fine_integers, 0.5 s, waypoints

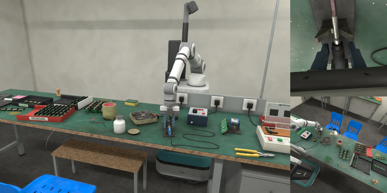R -63 -711 34, 4 -21 -98, 98 20 -1, 36. Base. Camera 101 -1837 569, -25 92 -30, 96 27 0
-6290,-71094,3395,18708,23045,-2121,3625,0,0,0

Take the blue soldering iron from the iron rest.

-6239,-71153,3309,18766,22991,-2137,109,-2,0,1
